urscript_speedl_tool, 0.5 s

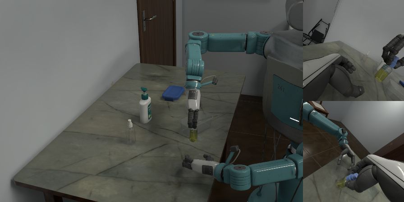R 141 708 1156, 0 100 0, -24 -1 -97, 16, tips 17 30 125, 21 62 125, 4 60 125. L 141 801 1057, -9 31 95, 100 0 9, 53, tips 15 -13 124, 21 -80 125, 4 -81 125. Camera 866, -2 46 89, 100 4 0

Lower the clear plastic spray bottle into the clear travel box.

speedl(in_tool([-0.005, -0.217, -0.009, 0.01, 0.00, -0.08]), a=5) # right
rq_move(252) # right
set_thumb([0.000, 0.010, -0.004]) # right
set_index([0.001, -0.003, -0.001]) # right
set_middle([0.001, -0.005, -0.002]) # right
speedl(in_tool([0.021, 0.000, -0.050, 0.03, 0.00, -0.01]), a=5) # left
rq_move(114) # left
set_thumb([0.000, 0.000, 0.000]) # left
set_index([0.000, 0.000, 0.000]) # left
set_middle([0.000, 0.000, 0.000]) # left
